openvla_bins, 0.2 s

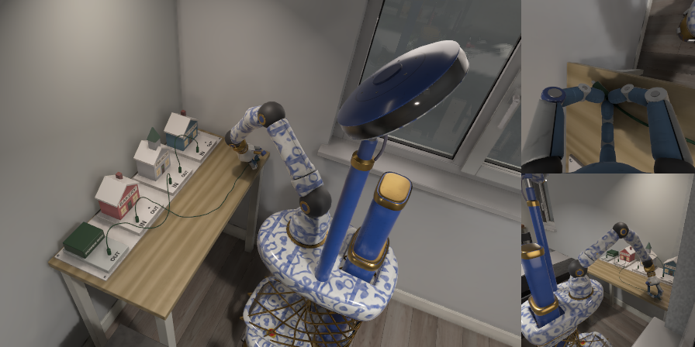R -29 -57 1891, 34 36 87, -66 75 -5, 7, tips 0 -15 131, 9 4 131, -9 4 131. Base. Camera 1277, 9 -72 -68

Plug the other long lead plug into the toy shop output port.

129 119 119 128 128 128 0 128 129 127 126 127 127 130 127 127 128 128 128
